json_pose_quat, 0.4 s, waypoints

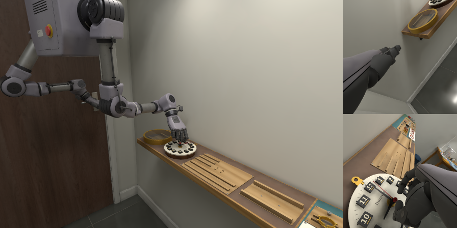R 332 -348 57, 0 0 -100, -41 -91 0, 5, tips 15 32 109, 22 61 109, 5 44 74, -11 40 66, -27 38 59. L 241 239 108, 0 0 -100, -82 57 -1, 29, tips 56 -104 75, 30 -143 96, 5 -153 102, -20 -145 97, -44 -123 85. Base. Camera -420 -855 466, 77 57 -28, 60 -80 0
{"right": {"position": [0.332, -0.348, 0.057], "rotation": [0.000, -0.978, 0.207, 0.000], "gripper": 0.005, "thumb": [0.015, 0.032, 0.109], "index": [0.022, 0.061, 0.109], "middle": [0.005, 0.044, 0.074], "ring": [-0.011, 0.040, 0.066], "little": [-0.027, 0.038, 0.059]}, "left": {"position": [0.241, 0.239, 0.108], "rotation": [0.002, -0.465, 0.885, -0.002], "gripper": 0.029, "thumb": [0.056, -0.104, 0.075], "index": [0.030, -0.143, 0.096], "middle": [0.005, -0.153, 0.102], "ring": [-0.020, -0.145, 0.097], "little": [-0.044, -0.123, 0.085]}, "base": [0.000, 0.000, 0.000]}

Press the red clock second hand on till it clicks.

{"right": {"position": [0.332, -0.348, 0.049], "gripper": 0.000, "thumb": [0.016, 0.039, 0.109], "index": [0.022, 0.052, 0.109], "middle": [0.005, 0.044, 0.073], "ring": [-0.011, 0.040, 0.065], "little": [-0.027, 0.037, 0.059]}, "left": {"thumb": [0.055, -0.104, 0.075], "index": [0.030, -0.143, 0.097], "middle": [0.005, -0.153, 0.103]}}
